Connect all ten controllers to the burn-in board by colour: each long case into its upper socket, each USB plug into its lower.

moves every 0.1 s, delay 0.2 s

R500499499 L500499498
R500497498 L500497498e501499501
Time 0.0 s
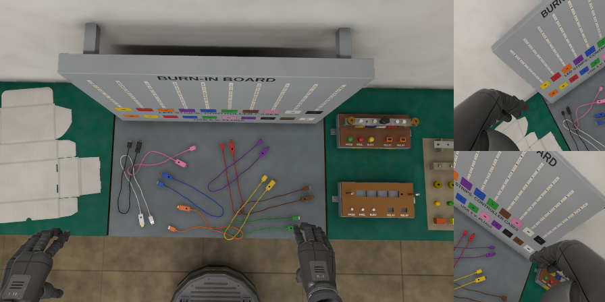C582 R548705212500600500501500600096t515488623i521606624m504606625r487607622l472604602e589704140 L421680211500600500499500400096t515512623i521394624m504394625r487393622l472396602e419691138

R500492497e499500506 L500492497e502496502
R500485496501500500500e498498509 L500485496501500500500e505490502
R500479497e496493509 L500478495e511483501
R500474497e494486506 L500469490502500500500e519475497
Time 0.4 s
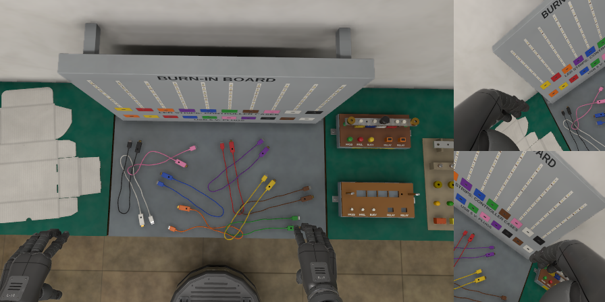C582 R548703212500600500501500600096t515488623i521606624m504606625r487607622l472604602e588703141 L421678210500600500499500400096t515512623i521394624m504394625r487393622l472396602e419690138

R500470497e491482506 L500458483503500500500e520469489
R500470498e490481505 L500454479504500500500e513467485
R499472499e491480504 L499455479503500500500e504467484
R499473500e492479502 L499458482502500500500e500469485
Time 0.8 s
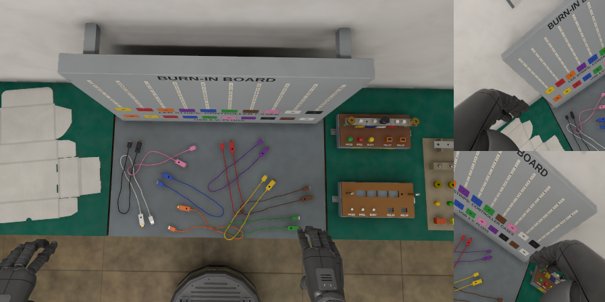C582 R548693211500600501501499600096t515488623i521606624m504606625r487607622l472604602e586699143 L421665206500600504499504400096t515512623i521394624m504394625r487393622l472396602e425681137

R499475500e494480501 L499461485502500500500e500470487
R500475500e495479501 L499462487e500471488
R500475500e495479501 L499462486501500500500e500471488
R500475499e495479501 L500463487501500500500e500471489
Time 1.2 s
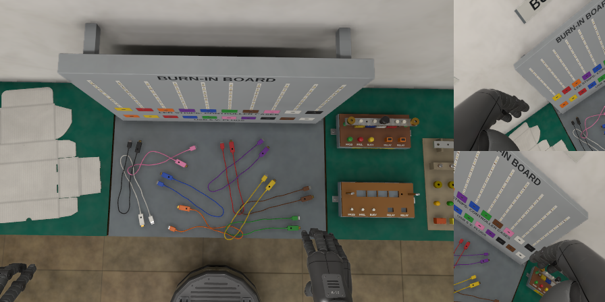C582 R547682211500600501501499600096t515488623i521606624m504606625r487607622l472604602e583690144 L420649199500600508499508400096t515512623i521394624m504394625r487393622l472396602e426668130

R500474499e494479502 L500462487501500500500e500471489
R500475499e495479502 L500465489e500472491
R500475500e495479502 L499466491500500500500e500473492
R500476500e494479502 L499467492500500500500e500473493
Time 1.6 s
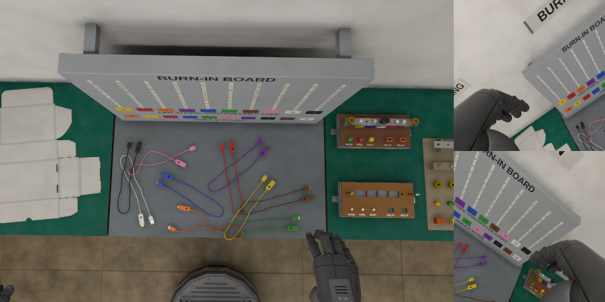C582 R548673212500600501501499600096t515488623i521606624m504606625r487607622l472604602e581682145 L421635195500599511499511401096t515512623i521394624m504394625r487393622l472396602e426657126

R500475500e494479503 L499467493e500473494
R500475500e494480504 L500468494e500473495
R500477500500500500500e495482504 L500471495499501500500e499475497
R500481499e498485505 L500476496e492476498
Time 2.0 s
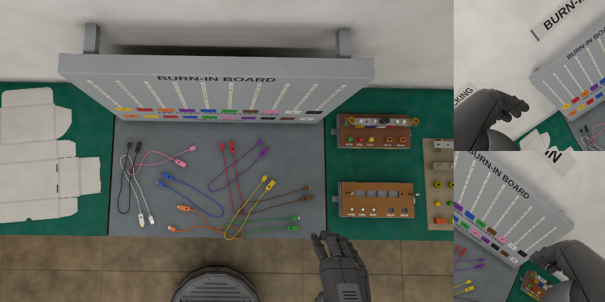C582 R548663212500600500501500600096t515488623i521606624m504606625r487607622l472604602e579674146 L420623192500599513500513401096t515512623i521394624m504394625r487393622l472396602e426645123

R500485499e498490506 L499482498e486482498
R499491499e496497506 L499490499500500500500e489491498
R499497499e495501504
Le501501499
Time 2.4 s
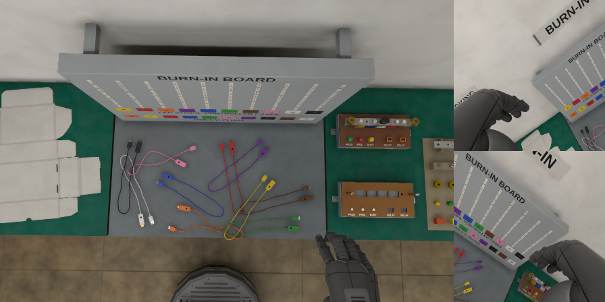C582 R548656212500600500501500600096t515488623i521606624m504606625r487607622l472604602e578668148 L420615191500599512499512401096t515512623i521394624m504394625r487393622l472396602e424636122

hold
hold
hold
hold
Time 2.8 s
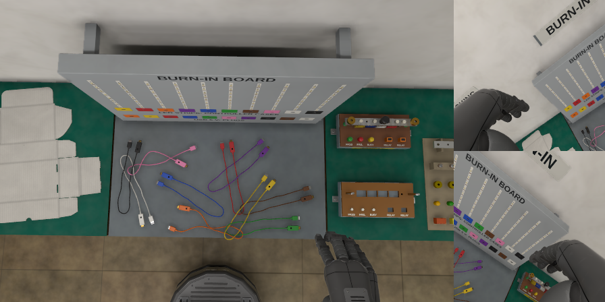C582 R547656212500600500501500600096t515488623i521606624m504606625r487607622l472604602e577668149 L420615191500599513499513401096t515512623i521394624m504394625r487393622l472396602e423635122

L500500499
L501502501499501500500
L502506504498503500500
L505511508498505500500
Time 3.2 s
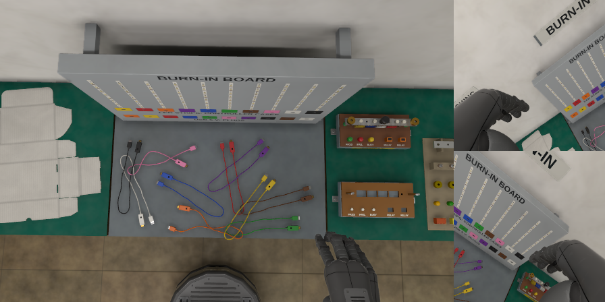C582 R547656212500600500501500600096t515488623i521606624m504606625r487607622l472604602e577668149 L420615191500599512498512401096t515512623i521394624m504394625r487393622l472396602e422636122

L506515512497507500500
L505519514496509499500
L507523517495511499500
L509527518495513499500
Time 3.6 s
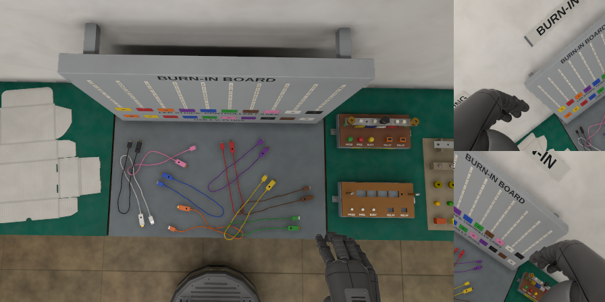C582 R547656212500600500501500600096t515488623i521606624m504606625r487607622l472604602e577668149 L422620195501600509491509401096t515512623i521394624m504394625r487393622l472396602e420637124

L510531520495514499500
L510534520495515498500
L511538520494517496500
L512541519494519495500
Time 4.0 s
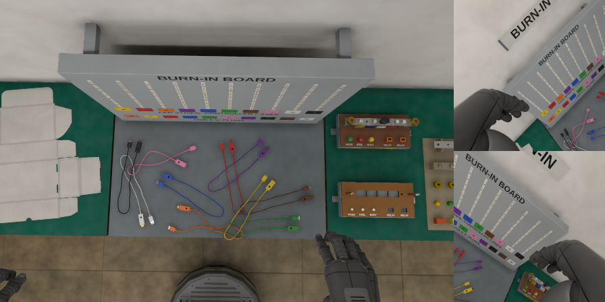C582 R547656212500600500501500600096t515488623i521606624m504606625r487607622l472604602e577668149 L426631203503600501474502403096t515512623i521394624m504394625r487393622l472396602e418642130

L512544518495520495500
L512545516495520494500
L511548514495520492500
L510548510496521491500
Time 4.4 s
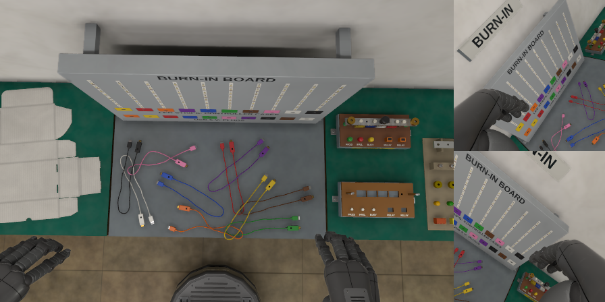C582 R547656212500600500501500600096t515488623i521606624m504606625r487607622l472604602e577668149 L430648211508599492450497413096t515512623i521394624m504394625r487393622l472396602e412651139

L509549507497521489500
L507548504498521488500
L505548501499520486500e479548515
L502546497501519485500e478550512
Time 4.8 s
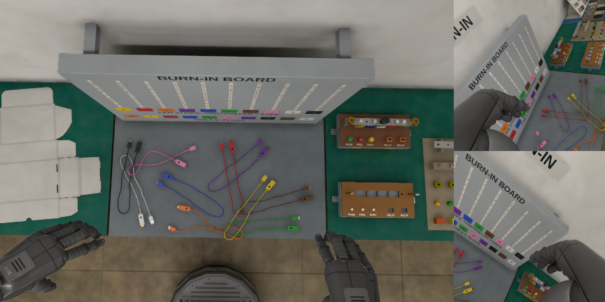C582 R547656212500600500501500600096t515488623i521606624m504606625r487607622l472604602e577668149 L435667215517597483428501431096t515512623i521394624m504394625r487393622l472396602e404665146

L499544493502518484500e477552506
L497542489503517484500
L494539486504516483500
L491537483505514483500
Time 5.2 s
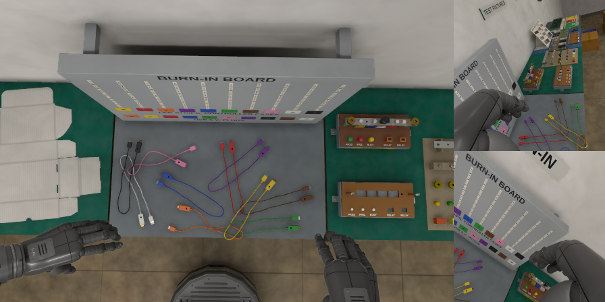C582 R547656213500600500501500600096t515488623i521606624m504606625r487607622l472604602e577668149 L436685214531592478414518452096t515512623i521394624m504394625r487393622l472396602e395685150

L488534480506512483500e479548488
L485532476507511483500e479550484
L483529473508510483500e480547481
L481524471509508484500e479541474
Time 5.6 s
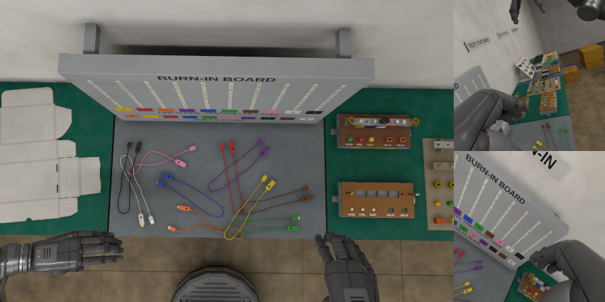C582 R547656212500600500501500600096t515488623i521606624m504606625r487607622l472604602e577668149 L432700207548585478414541471096t515512623i521394624m504394625r487393622l472396602e386703147

L481522468510506485500e478537470
L480519466511505487500e479534466
L481515464512504488500e480529465
L482512463512503490500e482524465
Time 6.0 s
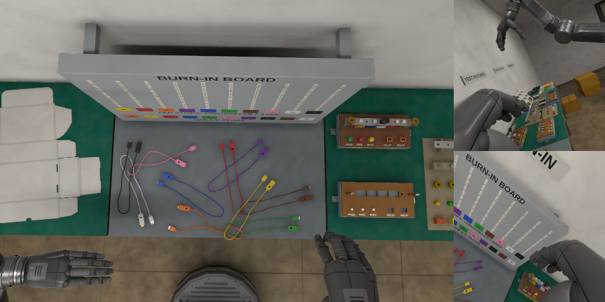C582 R547656212500600500501500600096t515488623i521606624m504606625r487607622l472604602e577668149 L424710194565575485424563488096t515512623i521394624m504394625r487393622l472396602e374724133

L484511464512503491500
L486511467513502493500
L488513472513500496500e487512466
L489516478514498498500e490511469
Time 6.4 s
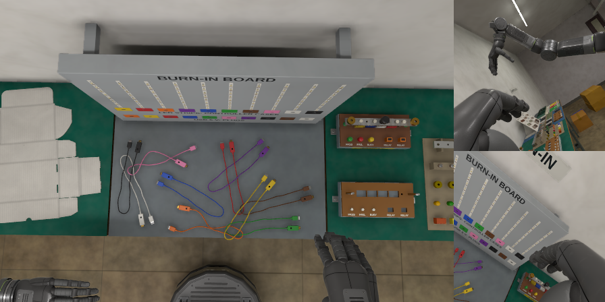C582 R547656212500600500501500600096t515488623i521606624m504606625r487607622l472604602e577668149 L418714182573568493431573501096t515512623i521394624m504394625r487393622l472396602e369731122

L489520484515497499500e493511471
L488523488516496501500e494510472
L487525492517495502500
L486526494517494504500
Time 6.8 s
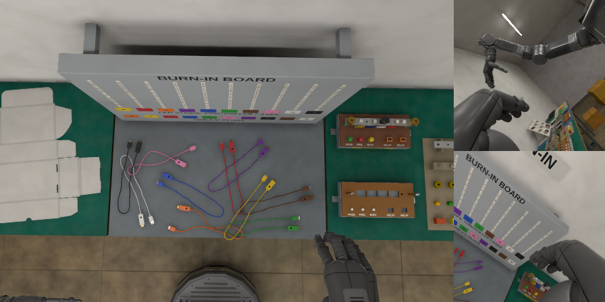C582 R547656212500600500501500600096t515488623i521606624m504606625r487607622l472604602e577668149 L413721175575566509433573513096t515512623i521394624m504394625r487393622l472396602e364735109

L484526495516494505500
L484526495516494507500e497504475
L484525495516495508500e497501476
L483523494515495509500e497499476
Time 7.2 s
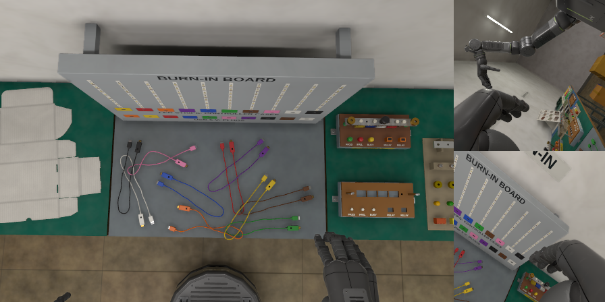C582 R547656212500600500501500600096t515488623i521606624m504606625r487607622l472604602e577668149 L407732174569565530428566523096t515512623i521394624m504394625r487393622l472396602e363739098

L484520493514496509500e497499477
L484518493514497510500e497498478
L485516493513498510500e497496480
L485515492512498510500e498495481
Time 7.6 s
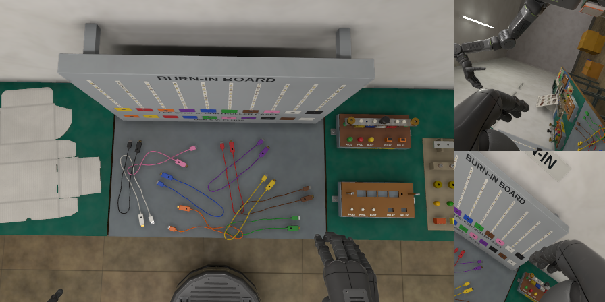C582 R547656212500600500501500600096t515488623i521606624m504606625r487607622l472604602e577668149 L400741173559565548420551530096t515512623i521394624m504394625r487393622l472396602e362739089

L486513492511499510500e498494482
L486512493511499510500e498494484
L487510494510500510500e498493486
L488509494509500510500e498493487
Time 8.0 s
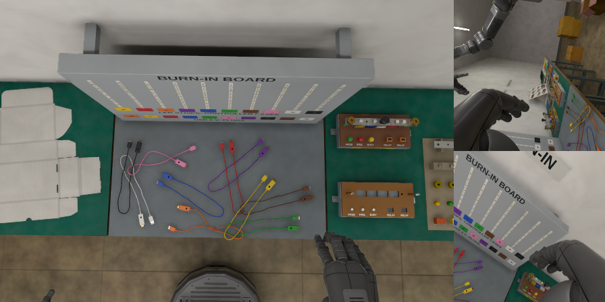C582 R547656212500600500501500600096t515488623i521606624m504606625r487607622l472604602e577668149 L393747170549563560413534536096t515512623i521394624m504394625r487393622l472396602e361738081

L490507494508501509500e498493488
L491506494507501509500e499494489
L492505494506501508500e499494491
L493504495506501507500e499494492
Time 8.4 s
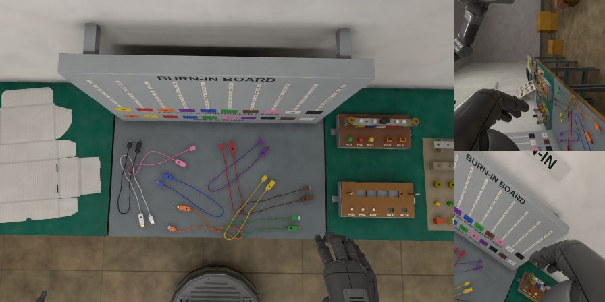C582 R547656212500600500501500600096t515488623i521606624m504606625r487607622l472604602e577668149 L388751169542561567410518539096t515512623i521394624m504394625r487393622l472396602e360735076

L494504496505501506500e499495493
L495502496504501506500e499495495
L496501497503501505500e499495496
L497501497503501504500e499496497
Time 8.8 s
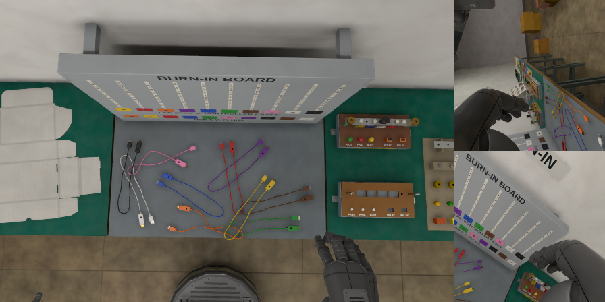C582 R547656212500600500501500600096t515488623i521606624m504606625r487607622l472604602e577668149 L384753167536560572409505542096t515512623i521394624m504394625r487393622l472396602e360732072

L498500498502501503500
L499500499
L500499499
hold
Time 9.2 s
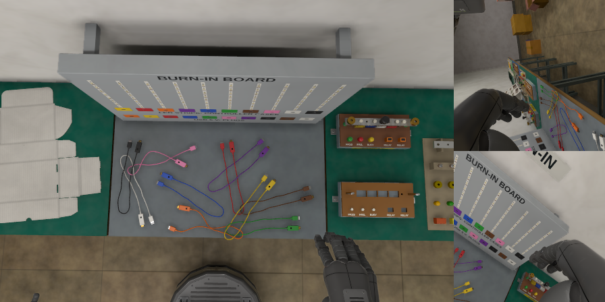C582 R547656212500600500501500600096t515488623i521606624m504606625r487607622l472604602e577668149 L383754166535559573410500543096t515512623i521394624m504394625r487393622l472396602e360732071

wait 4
L502498499
hold
hold
hold
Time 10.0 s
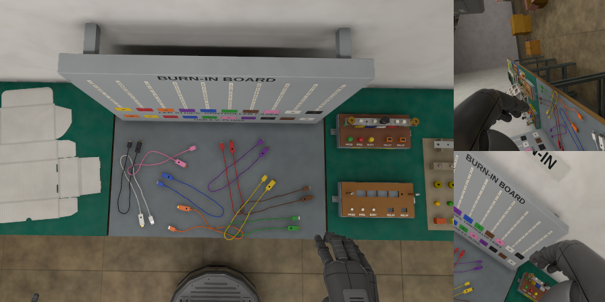C582 R547656212500600500501500600096t515488623i521606624m504606625r487607622l472604602e577668149 L383754166535559573410500543096t515512623i521394624m504394625r487393622l472396602e360732071

hold
R502501500499499500500
R502504501499498500500
R502508502498496500500
R503513503498494501500
R503518504497492501500
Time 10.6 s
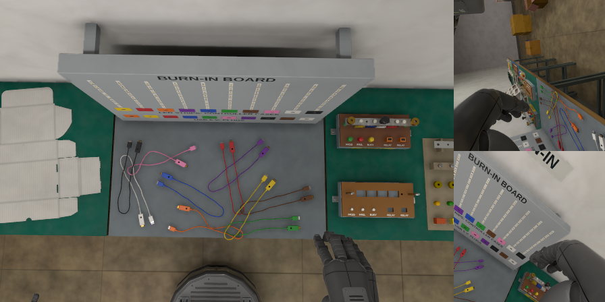C582 R547657212500600499499501600096t515488623i521606624m504606625r487607622l472604602e577669149 L383754166535559573410500543096t515512623i521394624m504394625r487393622l472396602e360732070

R504522505496490502500
R504526506496488502500e505522508
R506531506495485502500e506526508
R506535506496484503500e508529508
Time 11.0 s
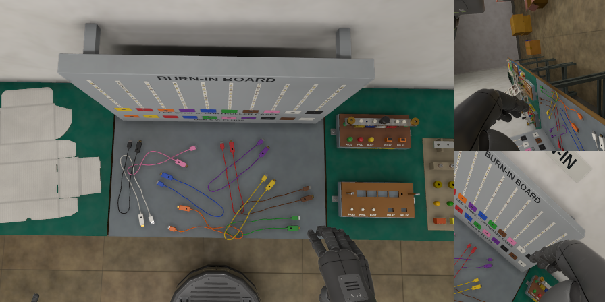C582 R548665214499600495488505599096t515488623i521606624m504606625r487607622l472604602e579673150 L383754166535559573410500543096t515512623i521394624m504394625r487393622l472396602e360732070

R508539505496483504500e510533507
R509542504496482504500
R511545503497480505500
R512547502498479506500
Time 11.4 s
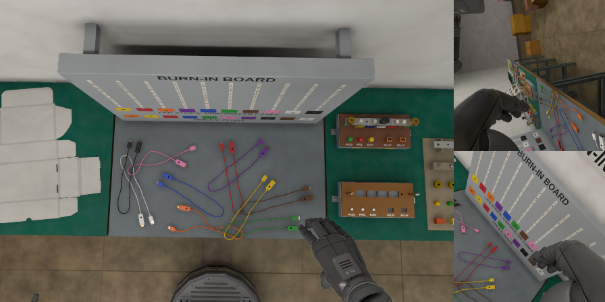C582 R550681217497599488463510592096t515488623i521606624m504606625r487607622l472604602e584688154 L383754166535559573410500543096t515512623i521394624m504394625r487393622l472396602e360732070

R514549499499480507500e514544498
R515551497501480508500e514546496
R517553495502480509500e514548493
R519552493504480509500e516545488
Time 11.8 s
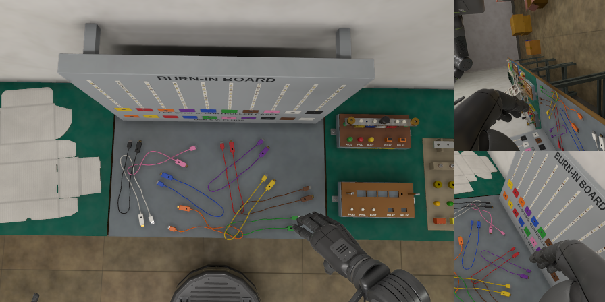C582 R554698217493599485441508580096t515488623i521606624m504606625r487607622l472604602e588700154 L383754166535559573410500543096t515512623i521394624m504394625r487393622l472396602e360732070

R521552490505481509500e515546484
R524552486507482510500e517546479
R525552484508483510500e516546475
R527550481510485509500e516544471
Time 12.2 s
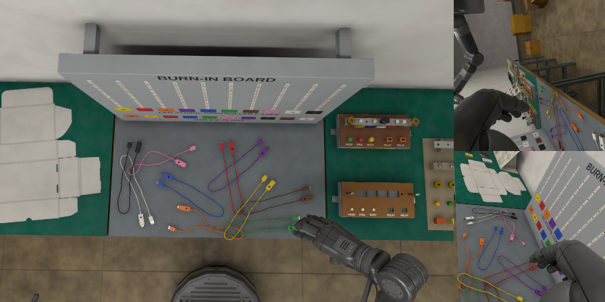C582 R562721214483598488420493559096t515488623i521606624m504606625r487607622l472604602e596723147 L383754166535559573410500543096t515512623i521394624m504394625r487393622l472396602e360732070

R528547479512487508500
R529545476513488508500
R530543473514489507500
R531539472516490505500
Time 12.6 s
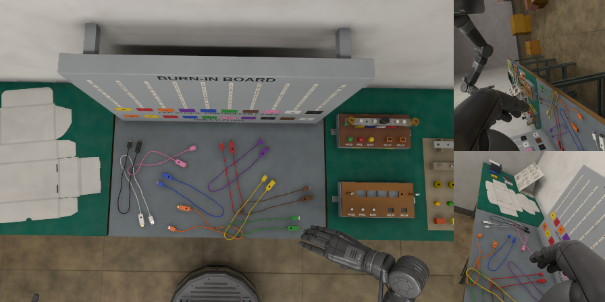C582 R571738207474597498413478543096t515488623i521606624m504606625r487607622l472604602e601736138 L383754166535559573410500543096t515512623i521394624m504394625r487393622l472396602e360732070

R531535470517491503500
R531530469517492502500 L501499500
R529526469517493501500e514515456
R528521469517494499500e514510456
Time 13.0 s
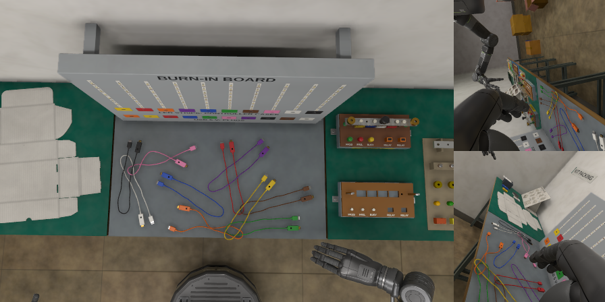C582 R582753197467593515410464525096t515488623i521606624m504606625r487607622l472604602e607748122 L383754166535559573410500543096t515512623i521394624m504394625r487393622l472396602e360732070

R527517469518494498500e514506456
R526512470518494496500e513502458
R523508472517493495500e512497461
R521505473517493494500e511494463
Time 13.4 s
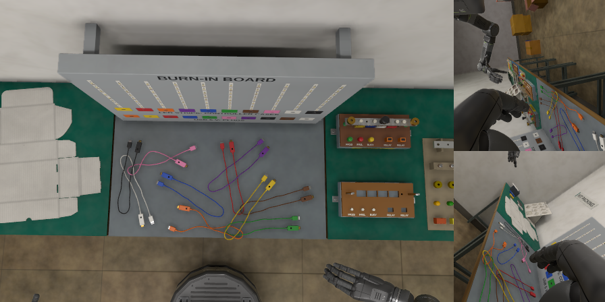C582 R593761186466587534408461508096t515488623i521606624m504606625r487607622l472604602e613753104 L383754166535559573410500543096t515512623i521394624m504394625r487393622l472396602e360732071

R518502476516493494500e510491466
R515499478515493494500e510489468
R513496481515493493500e509487472
R510494483514493493500e508487474
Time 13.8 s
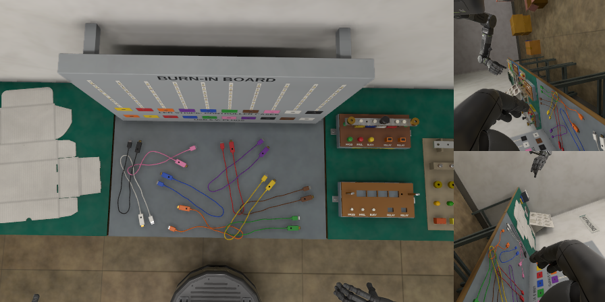C582 R602762176469580551406468491096t515488623i521606624m504606625r487607622l472604602e617751089 L383753166535559573410500543096t515512623i521394624m504394625r487393622l472396602e360732071

R508493485513493493500e508485477
R506493487512493494500e507485480
R504492489512493494500e506485483
R502492491510493494500e506485486
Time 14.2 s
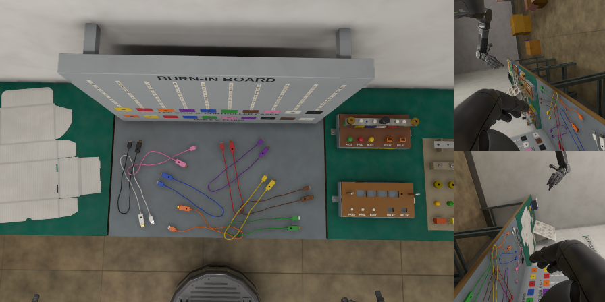C582 R605760169470572563405480477096t515488623i521606624m504606625r487607622l472604602e621746079 L383753166535559573410500543096t515512623i521394624m504394625r487393622l472396602e360732071

R501493493509493495500e505487488
R500493495508494496500e505488491
R500493496507494496500e504488492
R499495497506495497500e503490494
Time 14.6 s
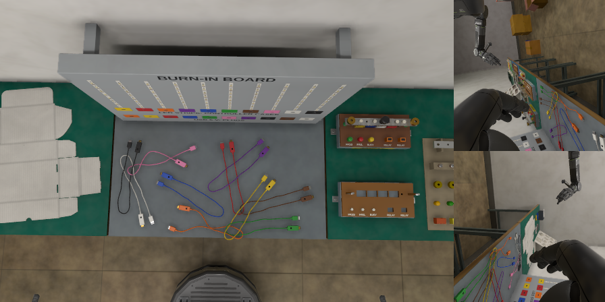C582 R606756166469564570406491466096t515488623i521606624m504606625r487607622l472604602e623740073 L383753166535559573410500543096t515512623i521394624m504394625r487393622l472396602e360732071

R499495498505496498500e502492495
R499497499504497498500e502494496
R499497500503498498500
hold
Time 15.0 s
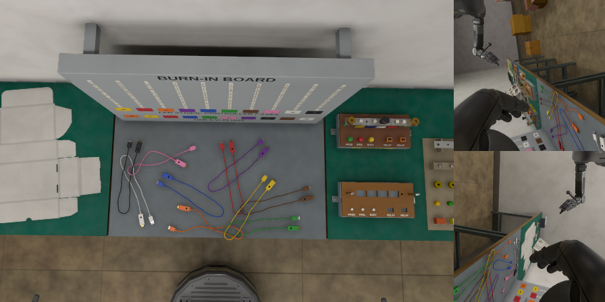C582 R606754164467560573408498460096t515488623i521606624m504606625r487607622l472604602e624736070 L383753166535559573410500543096t515512623i521394624m504394625r487393622l472396602e360731071

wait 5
R500500502
hold
hold
hold
B502500500
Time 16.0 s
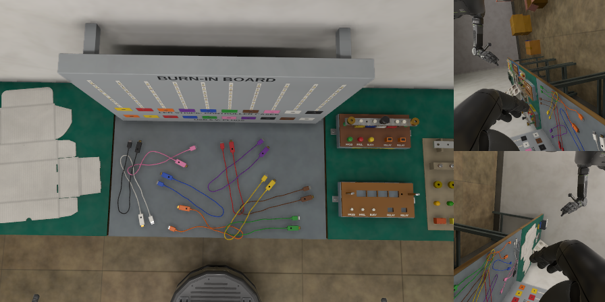C582 R606754164467559574409500459096t515488623i521606624m504606625r487607622l472604602e624736070 L383753166535559573410500543096t515512623i521394624m504394625r487393622l472396602e360732071

B509500500
B520499500
L500500504500500500500 B532499500
B542499501
B551499501
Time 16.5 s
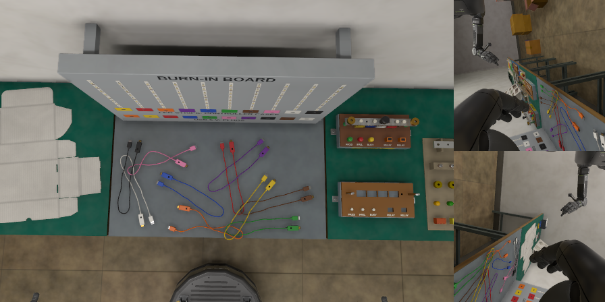C582 R606753166467558574409500459096t515488623i521606624m504606625r487607622l472604602e625735074 L383753168535559573410500543096t515512623i521394624m504394625r487393622l472396602e360732075

B558498501
B563498500
R500499499 B566498501
B567498501
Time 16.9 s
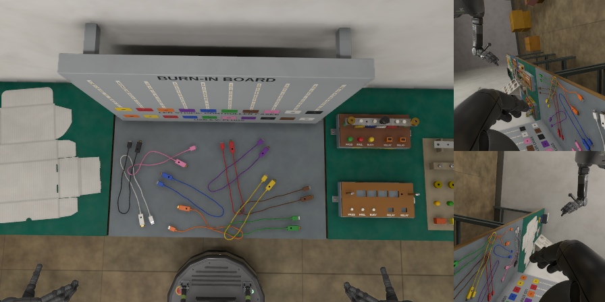C582 R606754189467559574409500459096t515488623i521606624m504606625r487607622l472604602e626735094 L384753190535559573410500543096t515512623i521394624m504394625r487393622l472396602e361731095

B568498501
B564498500
B559498500
B552498501
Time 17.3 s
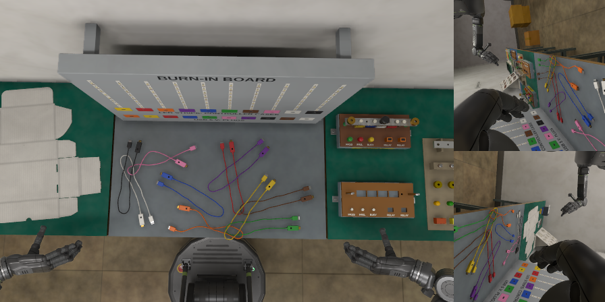C582 R607754217467559574409500459096t515488623i521606624m504606625r487607622l472604602e626735123 L385753218534559573409500542096t515512623i521394624m504394625r487393622l472396602e362732122

B544499501
L500499497 B535499501
B525499500
B514499500
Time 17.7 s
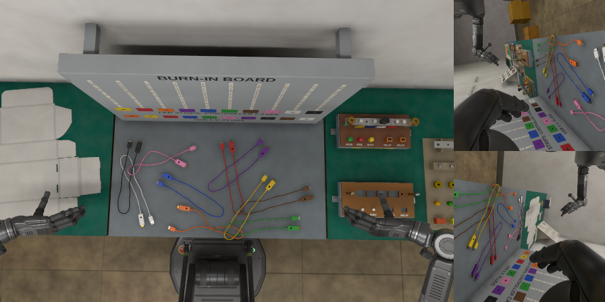C582 R608754241466559573409500458096t515488623i521606624m504606625r487607622l472604602e627736146 L386754241534559573409500542096t515512623i521394624m504394625r487393622l472396602e363732145

hold
hold
hold
hold
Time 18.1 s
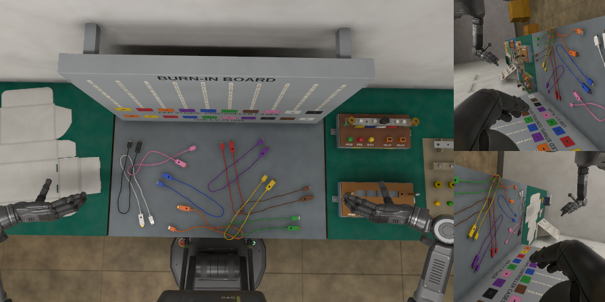C582 R608754248466559573409500458096t515488623i521606624m504606625r487607622l472604602e628736153 L386754248534559573409500542096t515512623i521394624m504394625r487393622l472396602e363732152

hold
hold
Rm500499500
Ri498500500m500485500r500492501l500499501
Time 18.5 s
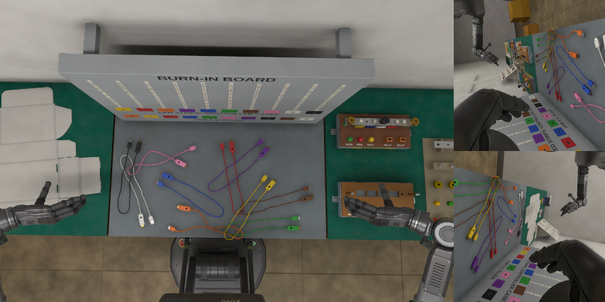C582 R608754247466559574409500458096t515488623i521606624m504606625r487607622l472604602e628735153 L386753247534559573409500542096t515512623i521394624m504394625r487393622l472396602e363732152

Ri496500500m500453485r500462496l502480507
Ri495500500m501445465r502437471l505448498
Rm502459453r502448450l507438471
Ri498500500m502483465r502475452l505460452
